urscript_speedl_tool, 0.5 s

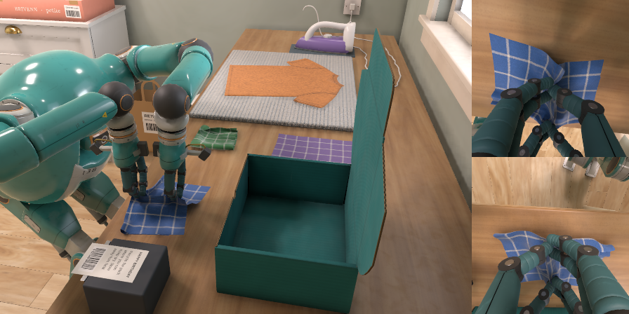R -234 574 777, 5 100 1, 9 -1 100, 0, tips 0 -4 145, 12 3 147, -12 4 147. L -146 575 770, -6 100 2, -11 2 -99, 0, tips 0 6 145, 12 -3 146, -12 -4 147. Base. Camera 1382, 0 53 85, 100 0 0

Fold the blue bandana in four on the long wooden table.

speedl(in_tool([-0.006, -0.010, -0.102, 0.03, 0.01, 0.01]), a=5) # right
rq_move(254) # right
set_thumb([0.000, 0.000, 0.000]) # right
set_index([0.000, 0.000, 0.000]) # right
set_middle([0.000, 0.000, 0.000]) # right
speedl(in_tool([-0.006, 0.010, -0.099, -0.03, -0.01, 0.00]), a=5) # left
rq_move(255) # left
set_thumb([0.000, 0.000, 0.000]) # left
set_index([0.000, 0.000, 0.000]) # left
set_middle([0.000, 0.000, 0.000]) # left
set_base([0.000, 0.000, 0.000])
